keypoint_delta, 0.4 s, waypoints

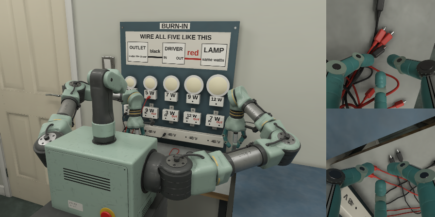R 328 450 959, 5 99 11, -95 8 -29, 24, tips 0 -20 147, 17 10 147, -17 10 147. L -124 512 1082, 6 98 -18, 27 -19 -94, 24, tips 0 20 146, 17 -10 146, -17 -10 147. Base. Camera 583, 1 28 96, 100 -2 0

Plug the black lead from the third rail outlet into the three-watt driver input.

R500500500504500502496501499t500500500i500501500m500501500 L490539514520477460520492445t500500500i500500500m500501499 B500500500
